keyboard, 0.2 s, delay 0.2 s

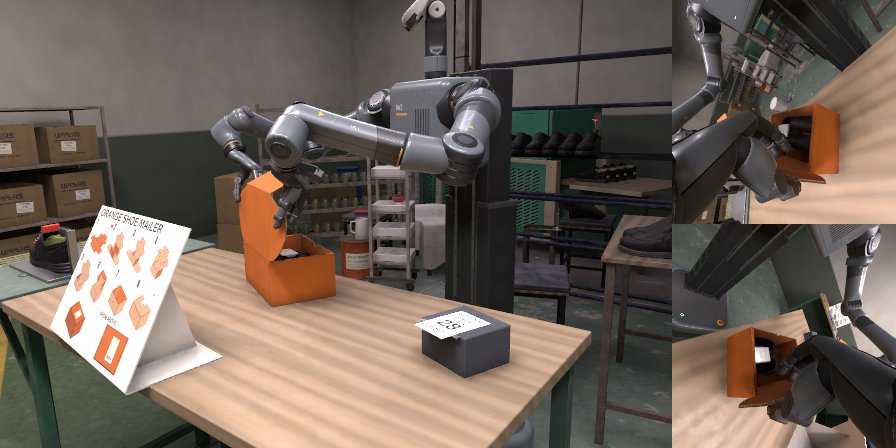R -263 233 1507, -19 91 -37, 92 3 -40, 39, tips 17 17 124, 26 73 125, 6 73 125, -15 74 121. L -127 237 1191, -38 92 11, -33 -2 -95, 40, tips 17 -16 124, 26 -73 125, 6 -73 125, -15 -73 121. Base. Camera 1239, -1 21 98, 100 4 0

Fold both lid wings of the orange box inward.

R> d9 s3 k3 e5 j1 x6 index 0 -3 0 middle 0 -3 0 ring 0 -3 0 L> d4 w9 i1 q5 j4 x8 index 0 5 0 middle 0 4 0 ring 0 -3 0
